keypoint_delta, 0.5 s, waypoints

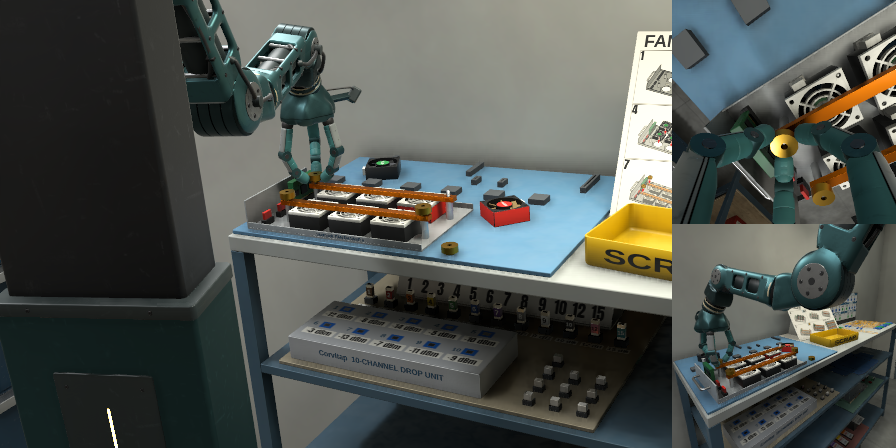R -88 492 1593, 0 100 -1, -7 -1 -100, 23, tips 0 -19 153, 18 10 152, -18 10 153. Base. Camera 1444, -4 35 94, 99 11 0

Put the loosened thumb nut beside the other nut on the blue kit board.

R500501499483499478517499523t500513493i484490491m516490491 B500500500
